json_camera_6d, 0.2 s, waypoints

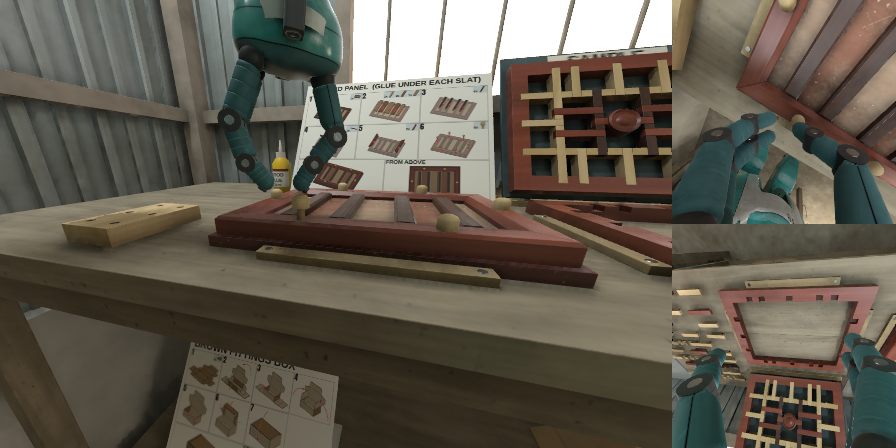R 428 -126 51, 24 83 51, -95 9 30, 126, tips 0 -75 146, 12 74 147, -12 74 147. L -51 -48 219, -11 96 26, 96 4 28, 17, tips 0 18 145, 12 -16 147, -12 -17 146. Base. Head 14 17. Camera 97, 0 -96 -30
{"right": {"position": [0.428, -0.126, 0.051], "rotation": [-0.203, 0.555, -0.807, -0.950, 0.087, 0.299], "gripper": 0.126, "thumb": [0.000, -0.075, 0.146], "index": [0.012, 0.074, 0.147], "middle": [-0.012, 0.074, 0.147]}, "left": {"position": [-0.051, -0.048, 0.219], "rotation": [-0.259, -0.277, 0.925, 0.960, 0.037, 0.279], "gripper": 0.017, "thumb": [0.000, 0.018, 0.145], "index": [0.012, -0.016, 0.147], "middle": [-0.012, -0.017, 0.146]}, "base": [0.000, 0.000, 0.000], "head": [0.248, 0.300]}

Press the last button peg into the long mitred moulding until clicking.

{"right": {"position": [0.428, -0.126, 0.052], "rotation": [-0.203, 0.554, -0.807, -0.950, 0.087, 0.299], "gripper": 0.126, "thumb": [0.000, -0.075, 0.146], "index": [0.012, 0.074, 0.147], "middle": [-0.012, 0.074, 0.147]}, "left": {"position": [-0.053, -0.044, 0.220], "rotation": [-0.258, -0.276, 0.926, 0.959, 0.040, 0.280], "gripper": 0.017, "thumb": [0.000, 0.017, 0.146], "index": [0.012, -0.017, 0.147], "middle": [-0.012, -0.016, 0.147]}, "base": [0.000, 0.000, 0.000], "head": [0.249, 0.300]}
